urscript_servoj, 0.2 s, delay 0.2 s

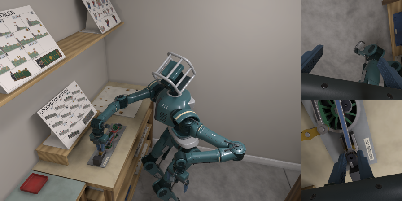R joints 87 -6 -80 45 -100 95 1, 559 44 83, 0 0 -100, -76 64 0, 23. L joints 90 122 -101 141 -99 83 -135, 189 420 33, 0 0 -100, 42 -91 0, 110. Torso joints 359. Base. Camera 638 1092 1107, -32 -78 -54, -93 36 2
servoj([1.5112, -0.1102, -1.4004, 0.7914, -1.7391, 1.6585, 0.0186]) # right
rq_move(202) # right
servoj([1.5709, 2.1285, -1.7641, 2.4656, -1.7214, 1.4496, -2.3598]) # left
rq_move(0) # left
set_torso([0.359])
set_base([0.000, 0.000, 0.0000])

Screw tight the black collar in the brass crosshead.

servoj([1.5250, -0.1080, -1.4320, 0.7873, -1.7034, 1.6474, -0.8409]) # right
set_base([0.000, 0.000, 0.0002])
